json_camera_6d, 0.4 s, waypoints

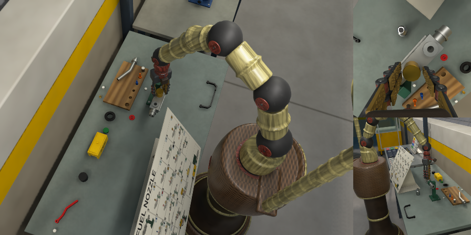R -86 -134 1567, -9 45 89, -89 37 -28, 48. Base. Camera 1556, 9 -45 -89
{"arm": {"position": [-0.086, -0.134, 1.567], "rotation": [0.449, 0.813, -0.371, -0.889, 0.365, -0.276], "gripper": 0.048}, "base": [0.000, 0.000, 0.000]}

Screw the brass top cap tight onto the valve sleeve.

{"arm": {"position": [-0.086, -0.135, 1.567], "rotation": [0.561, 0.758, -0.332, -0.823, 0.468, -0.322], "gripper": 0.027}, "base": [0.000, 0.000, 0.000]}
